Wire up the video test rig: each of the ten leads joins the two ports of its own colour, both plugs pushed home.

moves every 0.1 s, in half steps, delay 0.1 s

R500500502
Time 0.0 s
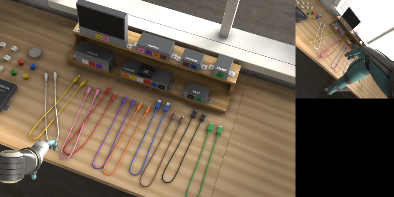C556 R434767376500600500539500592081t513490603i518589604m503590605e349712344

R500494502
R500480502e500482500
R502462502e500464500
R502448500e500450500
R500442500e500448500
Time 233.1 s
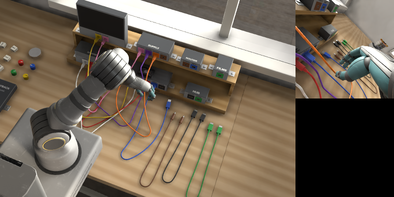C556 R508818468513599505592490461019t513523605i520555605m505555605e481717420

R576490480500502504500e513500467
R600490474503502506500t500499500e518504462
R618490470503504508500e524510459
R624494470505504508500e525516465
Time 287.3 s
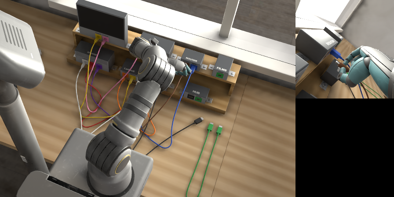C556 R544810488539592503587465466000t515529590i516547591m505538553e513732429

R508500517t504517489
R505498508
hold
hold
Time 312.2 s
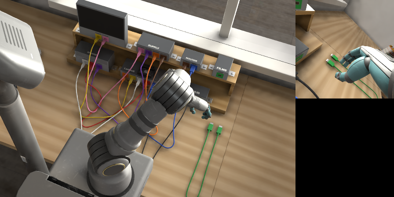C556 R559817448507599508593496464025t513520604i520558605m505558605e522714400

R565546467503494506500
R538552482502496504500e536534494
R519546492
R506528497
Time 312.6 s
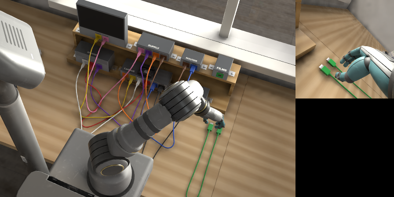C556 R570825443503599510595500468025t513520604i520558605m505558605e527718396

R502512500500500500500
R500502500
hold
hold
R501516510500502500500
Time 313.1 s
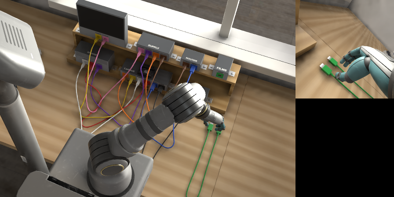C556 R571828442503599510595500468025t513520604i520558605m505558605e529720396

R500532518500506500500
R500546520
R499548514500504500500
R501542506
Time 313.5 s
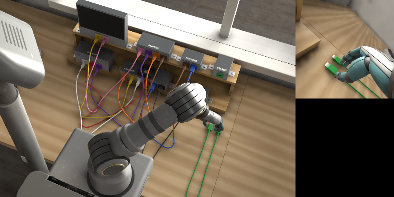C556 R571835445503599510594500465025t513520604i520558605m505558605e532726400

R500532502
R500518500
hold
hold
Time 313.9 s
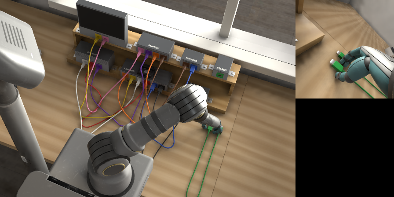C556 R571839445504599510594500465025t513520604i520558605m505558605e533729402

hold
Rt500505500i500495500m500495500
hold
Rt500505500i500495500
Rt500504500i500495500m500495500
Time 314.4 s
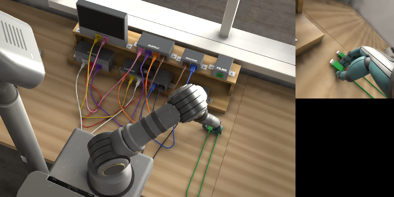C556 R571839445504599510594500465016t513525604i520554605m505554605e533729402

Rt500504500i500495500m500496500
Rt500499500i500499500m500496500
Rm500495500
Rt501509498i499494498m500497499
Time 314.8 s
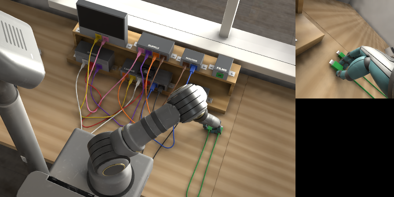C556 R571839445504599510594500465014t513525605i521552606m505551605e533729402

Rt501518494i498490497m499495497
Rt502520493i498489496m499494496
Rt502519493
R500502500i498489496
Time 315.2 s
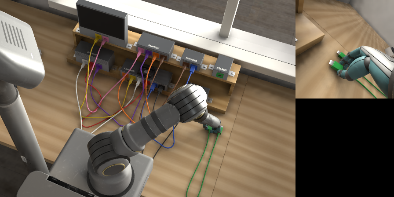C556 R571839445504599510594500465009t512528604i520551606m505548604e533729402

Rt502519493m500494497
Ri498488496m500493497
Rt503520492
Rt503521492i498487496
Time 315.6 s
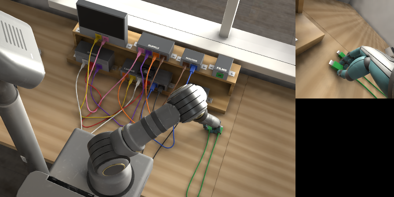C556 R571839445504599510594500465009t512528604i521551606m505548604e533729402

Rm499492497
hold
R502492502
R500474502
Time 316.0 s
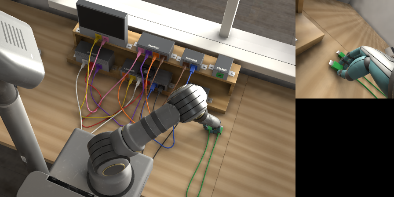C556 R571839445504599510594500465009t512528604i522550606m505548605e533729402

R498454500e488470483
R494440499500500498500e482460478
R486444499500498498500
R472460501498496498500
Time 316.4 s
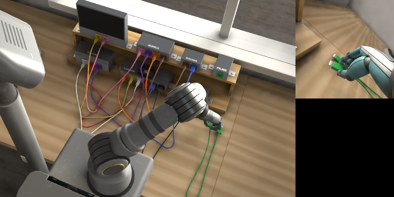C556 R570831445504599510594500465009t511528604i522550606m504548605e531725400

R452472505498498500500
R430478507498504502500
R422480508498514500500
R428484507494524497500
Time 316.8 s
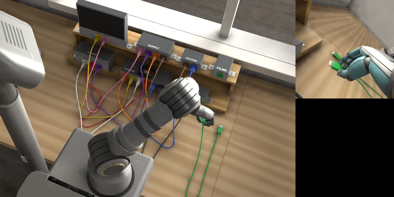C556 R561825446504599509594499465009t511528604i522550606m504548605e527719399

R445492510493530495500
R463502514493528495500
R479506512496520496500
hold
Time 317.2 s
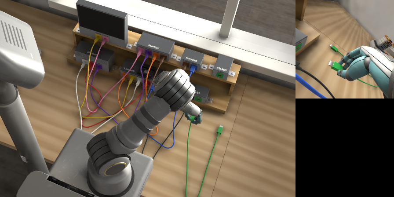C556 R551824448509600505586495450009t511528604i522550606m504549605e524719405

hold
R500500500
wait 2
R505506514500502498500
R511514529502504498500
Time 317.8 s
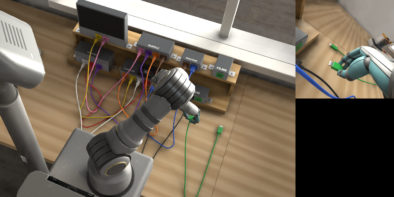C556 R551825449509599504585494447009t511528604i522550606m504549605e524721407

R516520543502506498500e515540527
R519520548502506498500e515544529
R519516548502506498500
R517508547
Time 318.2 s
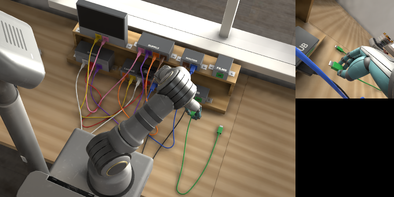C556 R554828457511599504582493444009t511528604i522550606m504549605e527728412

R514504537
R511500527
R508500515
hold
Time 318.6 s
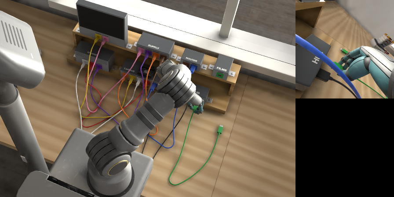C556 R556829462511599504582493443009t511528604i522550606m504549605e527731415

hold
R500498500
hold
R500498502
R503500510
R506500518
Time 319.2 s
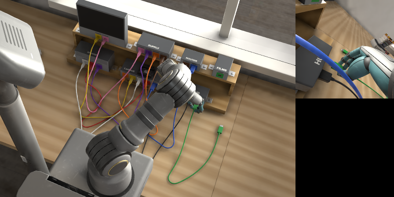C556 R556829463511599505582493443009t511528604i522550606m504549605e526731416

R506500520
R506498518
R504498516
R503498514
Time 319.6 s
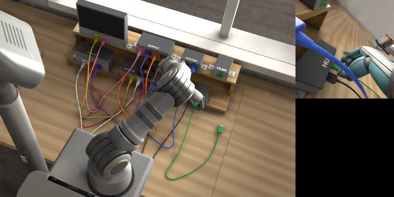C556 R557829466511599505582493443009t511528604i522550606m504549605e526733417

hold
R501500508
hold
hold
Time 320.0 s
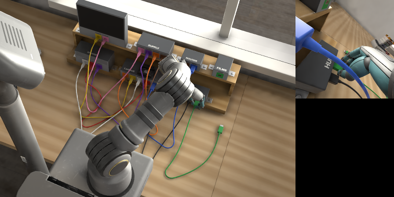C556 R557829467511599504582493443008t511528604i522551606m504549605e526734418

hold
R499498510
R498498516t504521492i496486495m500491496
R496498522
R496498524
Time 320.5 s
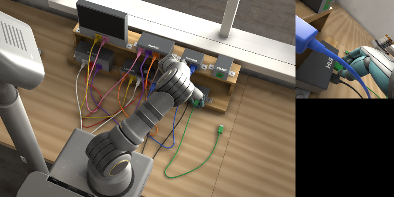C556 R557829468511599504582493443008t511529604i521552606m504549605e526734419

R500500524
R502500524
hold
hold
